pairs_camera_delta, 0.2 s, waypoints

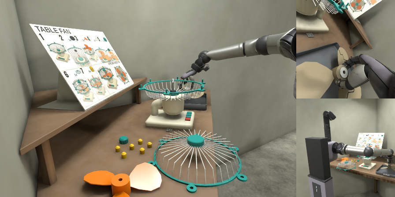R 222 -55 1069, 4 96 27, -99 1 12, 37, tips 12 14 105, 20 64 106, 5 64 105, -8 36 46. Base. Camera 1096, -4 -96 -27

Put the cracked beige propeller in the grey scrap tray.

position x=-3 y=+16 z=+12 grip=-15 thumb thumb_x=+1 thumb_y=+16 thumb_z=-3 index index_x=-1 index_y=-9 index_z=-1 middle middle_x=+0 middle_y=-9 middle_z=-2 ring ring_x=+0 ring_y=-1 ring_z=+1 | base forward=+0 left=+0 turn_left=+0.0
